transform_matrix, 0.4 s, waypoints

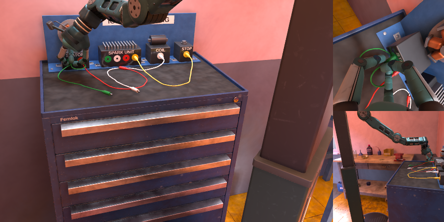R 712 -107 1012, 51 -14 -85, -7 -99 12, 14, tips 0 -17 152, -10 -6 134, -15 9 152. Base. Camera -199 643 1418, 48 -74 -47, -83 -56 5
matrix: 0.855 -0.073 0.514 0.712 -0.001 -0.990 -0.138 -0.107 0.519 0.117 -0.847 1.012; gripper: 0.014; thumb: 0.000 -0.017 0.152; index: -0.010 -0.006 0.134; middle: -0.015 0.009 0.152
base: 0.000 0.000 0.000

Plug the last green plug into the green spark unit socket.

matrix: 0.836 0.060 0.546 0.697 0.137 -0.985 -0.101 -0.104 0.532 0.159 -0.832 1.037; index: -0.009 -0.006 0.134
